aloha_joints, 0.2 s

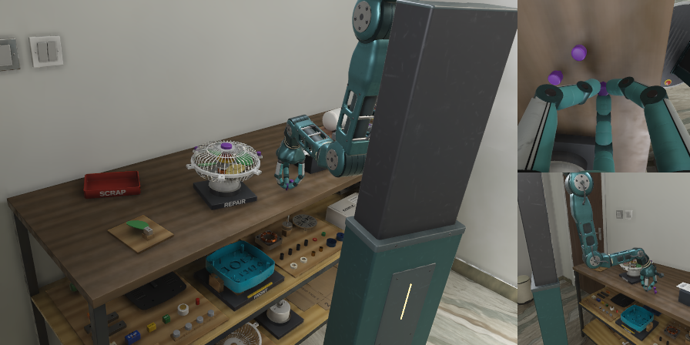R joints 1 0 94 -11 -56 -162, 449 -24 852, 0 0 -100, -96 27 0, 8, tips 0 -13 151, 10 6 152, -10 6 151. Torso joints 804. Base. Camera -706 627 1530, 81 -38 -44, -39 -92 7
[0.016, 0.007, 1.643, -0.200, -0.980, -2.825, 0.05, 0.000, -0.013, 0.151, 0.010, 0.006, 0.152, -0.010, 0.006, 0.151, 0.804, 0.000, 0.000, 0.000]

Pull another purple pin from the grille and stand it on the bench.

[0.015, 0.008, 1.623, -0.205, -0.959, -2.820, 0.06, 0.000, 0.007, 0.139, -0.013, -0.011, 0.134, 0.012, -0.009, 0.133, 0.804, 0.000, 0.000, 0.000]
